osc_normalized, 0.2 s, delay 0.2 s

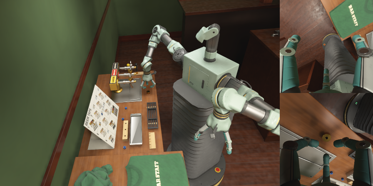R 144 -530 74, 0 0 -100, 41 91 0, 43, tips 0 -30 132, 25 14 132, -26 14 132. L 334 358 450, 0 0 -100, 84 -54 0, 142, tips 0 82 147, 71 -41 147, -71 -41 147. Base. Camera 849 687 1204, -35 -68 -65, -86 51 -8

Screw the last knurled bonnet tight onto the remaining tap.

[-0.005, 0.001, -0.003, 0.002, 0.001, 0.006, 0.40, 0.000, 0.000, 0.000, 0.000, 0.000, 0.000, 0.000, 0.000, 0.000, 0.000, 0.000, 0.000, 0.000, 0.000, 0.000, -1.00, 0.000, 0.000, 0.000, 0.000, 0.000, 0.000, 0.000, 0.000, 0.000, 0.000, 0.000, 0.000]
